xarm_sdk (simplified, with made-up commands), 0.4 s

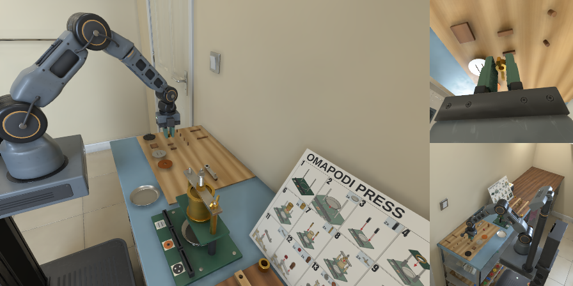R 521 124 82, 0 1 -100, 100 -4 0, 17. Base. Camera 251 -761 557, 44 75 -49, 88 -48 5
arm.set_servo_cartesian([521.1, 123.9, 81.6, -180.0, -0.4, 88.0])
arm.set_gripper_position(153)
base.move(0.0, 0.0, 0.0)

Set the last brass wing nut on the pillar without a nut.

arm.set_servo_cartesian([501.4, 18.0, 120.7, -179.9, -0.1, 83.9])
arm.set_gripper_position(76)
